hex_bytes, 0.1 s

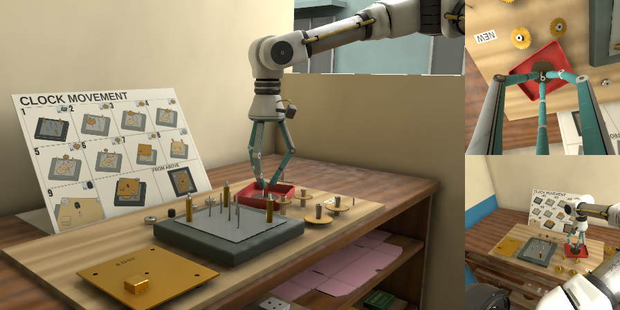R 78 261 997, 0 100 0, -100 0 -7, 18, tips 0 -15 199, 14 8 199, -13 8 200. Base. Camera 320, 0 20 98, 100 0 0

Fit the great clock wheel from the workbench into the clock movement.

7DD7F579C7F080F7E4D9D800800800800800800800800800800800800
